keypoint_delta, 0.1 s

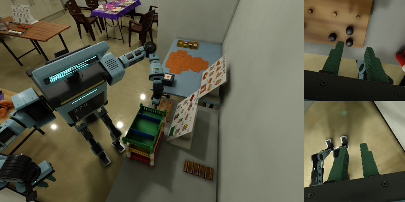R -457 713 146, 0 100 1, -70 1 -71, 22. L 42 931 756, -1 100 -1, -37 -1 -93, 37. Base. Camera 1070, 0 75 66, 100 0 0

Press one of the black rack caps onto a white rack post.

R500500500 L496539503503500500498500502 B500500500
